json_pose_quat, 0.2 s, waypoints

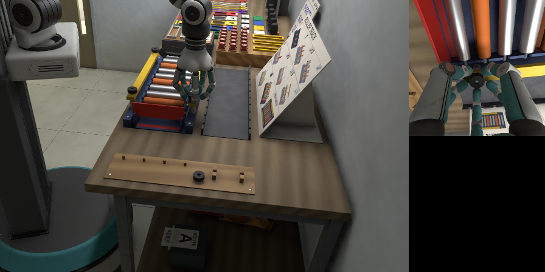R 493 -281 895, 0 0 -100, 99 13 0, 38, tips 0 -27 146, 25 -8 146, 16 22 147, -16 22 146, -26 -8 147. Base. Camera 221 -1242 1425, 26 78 -56, 96 -27 6
{"arm": {"position": [0.493, -0.281, 0.895], "rotation": [0.002, 0.659, 0.752, 0.000], "gripper": 0.038, "thumb": [0.000, -0.027, 0.146], "index": [0.025, -0.008, 0.146], "middle": [0.016, 0.022, 0.147], "ring": [-0.016, 0.022, 0.146], "little": [-0.026, -0.008, 0.147]}, "base": [0.000, 0.000, 0.000]}

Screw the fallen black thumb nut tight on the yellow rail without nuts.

{"arm": {"position": [0.492, -0.281, 0.895], "rotation": [0.002, 0.631, 0.776, 0.000], "middle": [0.016, 0.022, 0.146], "little": [-0.026, -0.009, 0.147]}}
